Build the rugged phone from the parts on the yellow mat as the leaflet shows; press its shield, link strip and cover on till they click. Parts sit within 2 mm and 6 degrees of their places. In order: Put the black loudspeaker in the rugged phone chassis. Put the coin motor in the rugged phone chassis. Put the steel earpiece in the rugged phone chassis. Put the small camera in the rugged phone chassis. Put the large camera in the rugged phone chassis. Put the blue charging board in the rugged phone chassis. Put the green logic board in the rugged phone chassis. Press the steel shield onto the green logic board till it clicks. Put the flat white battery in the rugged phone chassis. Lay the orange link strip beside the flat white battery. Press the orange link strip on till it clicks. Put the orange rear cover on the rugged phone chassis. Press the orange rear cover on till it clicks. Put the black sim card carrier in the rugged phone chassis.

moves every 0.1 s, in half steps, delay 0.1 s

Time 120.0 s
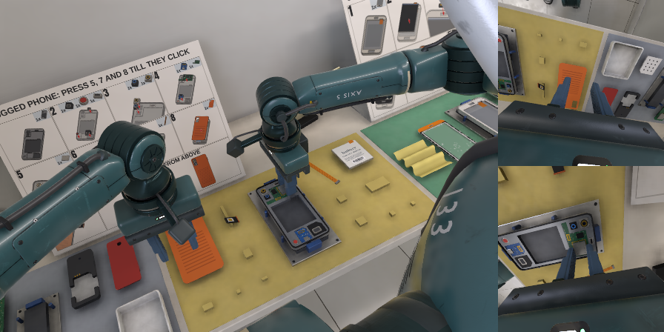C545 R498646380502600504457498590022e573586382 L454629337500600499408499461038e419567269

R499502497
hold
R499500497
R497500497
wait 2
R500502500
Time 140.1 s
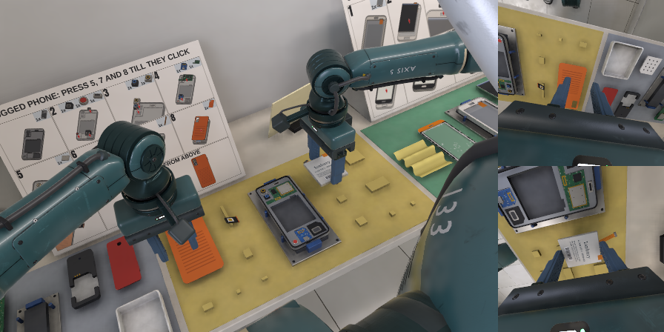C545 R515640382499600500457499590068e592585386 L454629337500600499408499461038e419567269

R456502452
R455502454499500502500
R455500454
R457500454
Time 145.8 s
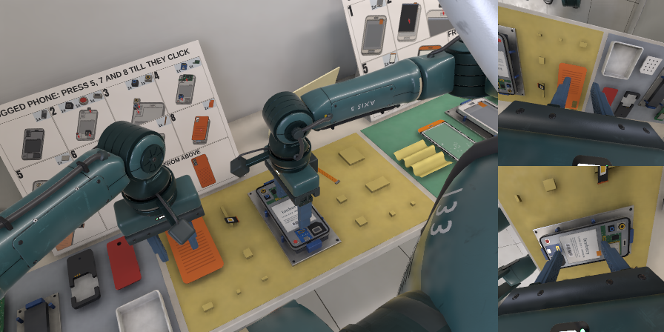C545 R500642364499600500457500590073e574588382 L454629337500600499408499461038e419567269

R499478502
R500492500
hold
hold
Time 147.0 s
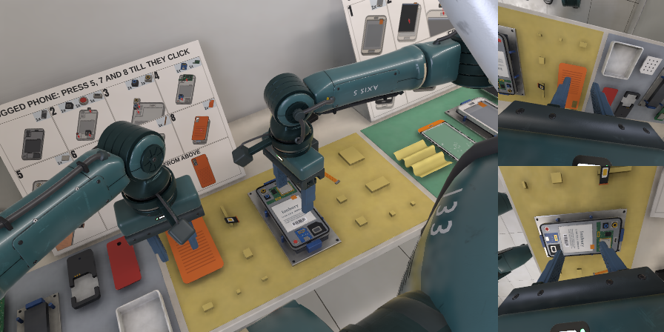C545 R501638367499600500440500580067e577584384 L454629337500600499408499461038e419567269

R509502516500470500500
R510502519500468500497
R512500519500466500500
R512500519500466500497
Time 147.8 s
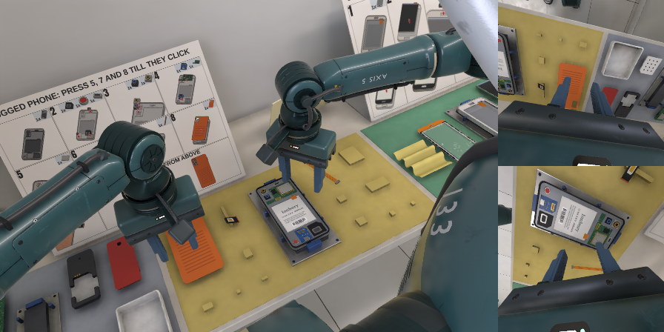C545 R506638375500600500409500542055e582582385 L454629337500600499408499461038e419567269

R512502519500466500500
R511502521500466500497
R513500522500466500500
R511500521500464500497
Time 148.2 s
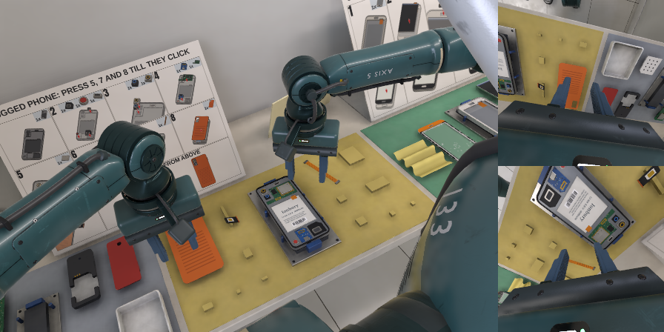C545 R509639379500600500401500517049e585581386 L454629337500600499408499461038e419567269

R512502519500464500500
R514502520500466500497
R513502522500466500500
R509502521500466500497
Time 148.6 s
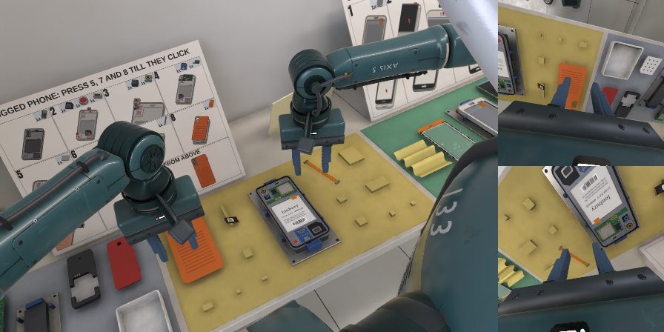C545 R512639383500600499400500490043e588580386 L454629337500600499408499461038e419567269

R509502521500466500500
R512502519500464500497
R513502517500464500500
R511500517500466500497
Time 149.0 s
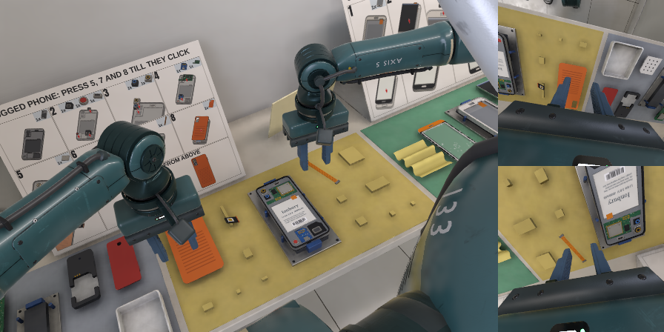C545 R515639388500600499407500464037e590580387 L454629337500600499408499461038e419567269

R512500519500466500500
R512504519500468500497
R508508518500470500500
R506514513500472500497
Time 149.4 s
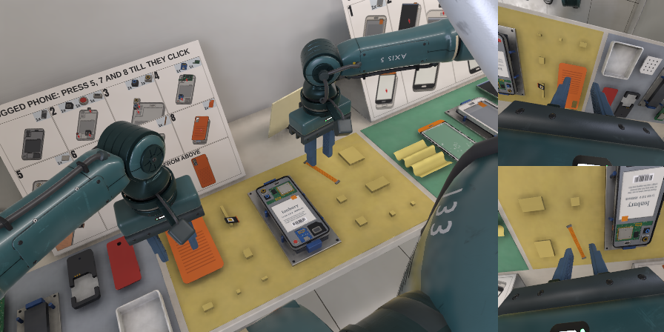C545 R518640392500600499419500442031e592579387 L454629337500600499408499461038e419567269

R505520508501482498500
R504524506501494498497
R500526504
R499528502500500500497
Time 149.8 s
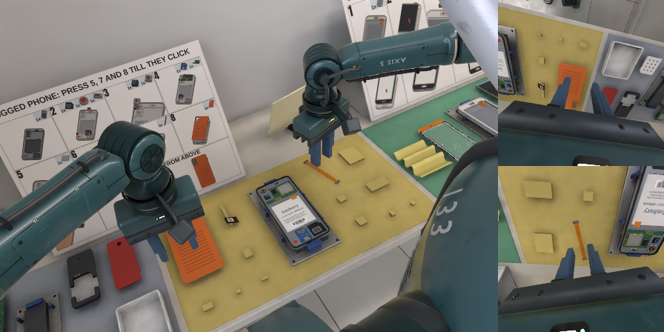C545 R519644394501600499425500433025e592581387 L454629337500600499408499461038e419567269

R500526500
R500520500502502501497
R500512500
R500504500499500502500
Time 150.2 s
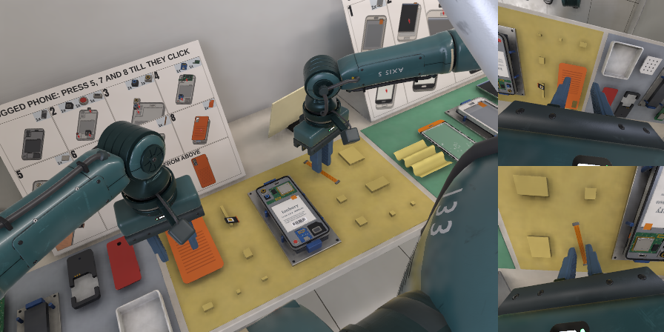C545 R519649394501600500425501434019e592583386 L454629337500600499408499461038e419567269

R500500500
R500498500500500500500
R500500500
R500502500
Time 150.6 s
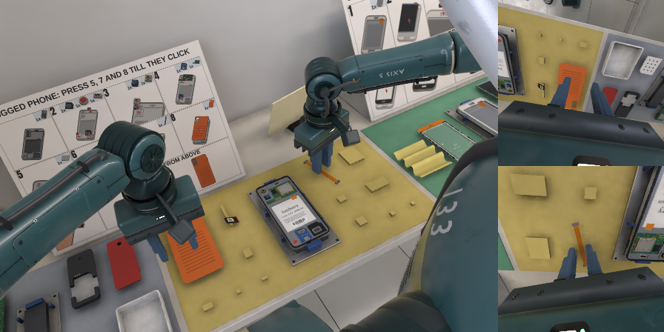C545 R519649394500600500425500434019e592583386 L454629337500600499408499461038e419567269

R500506500
R500508500
R500508500
R500508500
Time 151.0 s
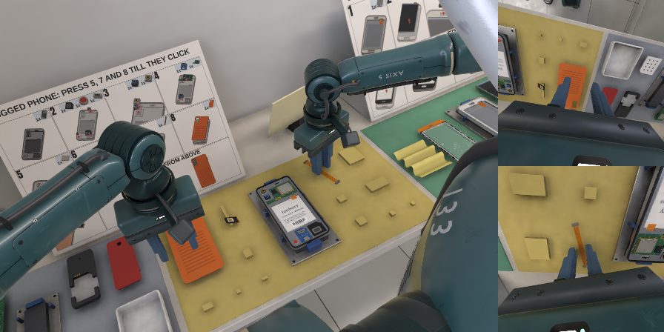C545 R519650394500600500425500434019e592584386 L454629337500600499408499461038e419567269

R501508498
R501506498
R500504500
hold
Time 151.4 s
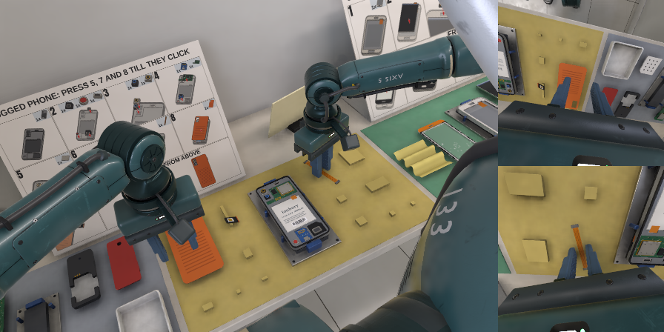C545 R519652394500600500425500434019e592585386 L454629337500600499408499461038e419567269

R500502500
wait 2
R500500500500500500497
R500500500500500500496
hold
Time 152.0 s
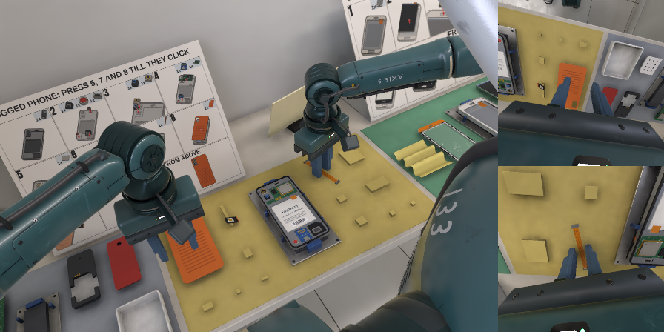C545 R519652394500600500425500434015e592585386 L454629337500600499408499461038e419567269

R500500500500500500497
hold
R500500500500500500497
hold
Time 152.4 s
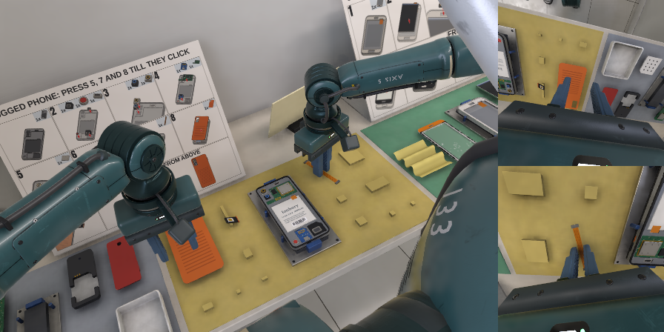C545 R519652394500600500425500434009e592585386 L454629337500600499408499461038e419567269

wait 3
R501496498
R501490498
R501480498
R498470495
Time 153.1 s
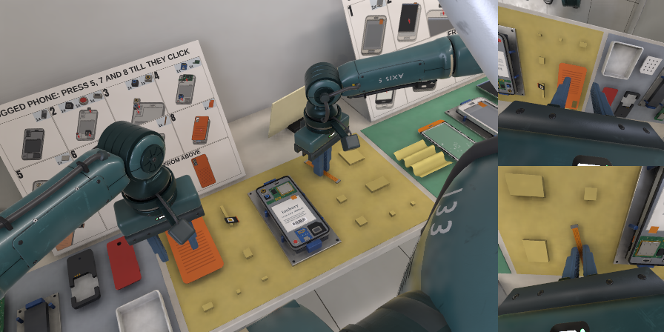C545 R519651393500600500425500434009e592584386 L454629337500600499408499461038e419567269

R493458491
R487452484
R478460473500506500500
R471472457500512500500
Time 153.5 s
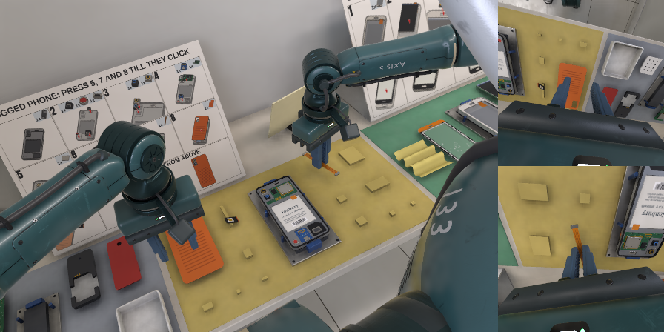C545 R517642391500600500425500434009e590580387 L454629337500600499408499461038e419567269

R465486444498514499500
R459496438498516499500
R458502435500518500500
R460502436500518500500
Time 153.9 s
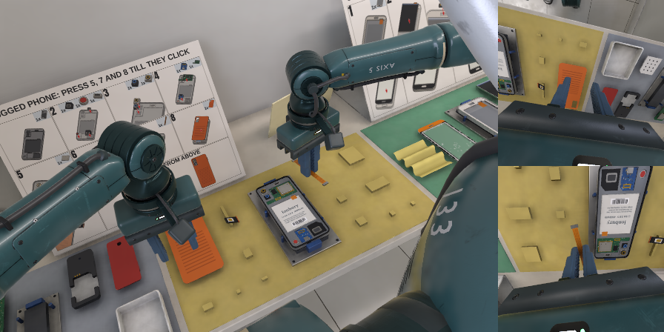C545 R509639378501600499418500443009e582580386 L454629337500600499408499461038e419567269

R462502435500518500500
R465504438500516500500
R473510452500514500500
R483516466500510500500
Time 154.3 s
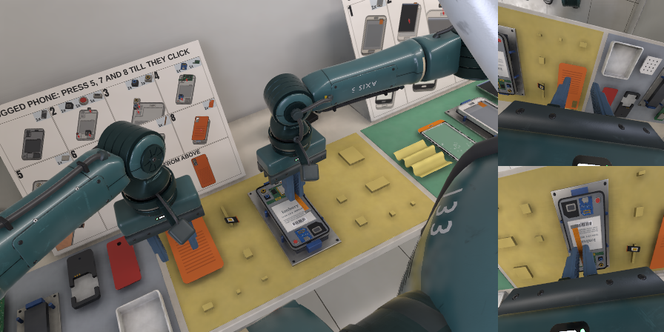C545 R501640366501600500412500453009e575582384 L454629337500600499408499461038e419567269

R491520484
R495520496
R500516500
R502512501
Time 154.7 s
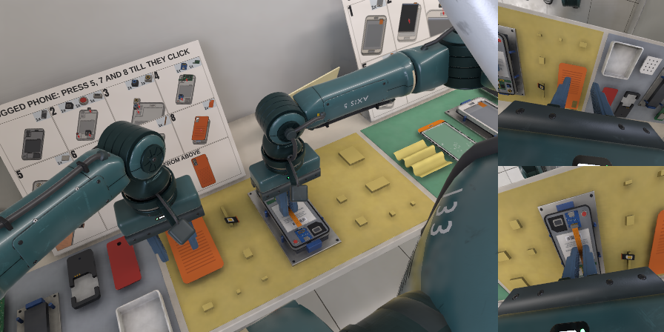C545 R499644362501600500410501457009e571584382 L454629337500600499408499461038e419567269

hold
hold
hold
R500502500
hold
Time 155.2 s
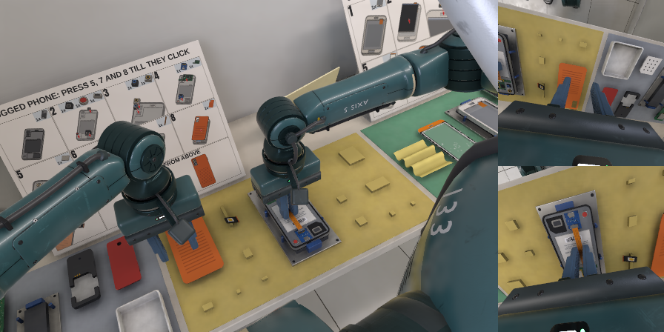C545 R499645362501600500410500457009e571585382 L454629337500600499408499461038e419567269

R502504501
hold
R499504502
R499502502
